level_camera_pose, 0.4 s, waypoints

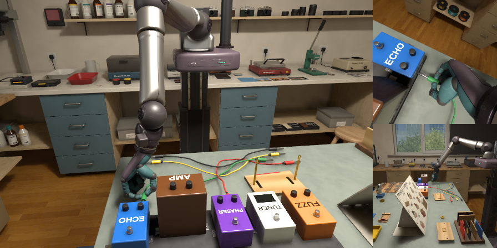R -121 464 527, 38 89 -24, -92 38 -8, 1, tips 18 35 106, 19 57 108, 6 45 63, -10 43 56, -22 42 51. Base. Camera 499, -1 41 91, 100 1 0
R470616382538589476408538492001t500500500i500500500m500500500r500500500l500500500 B500500500

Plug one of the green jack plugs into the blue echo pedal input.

R470616379538589476408537492000t503523484i505477482
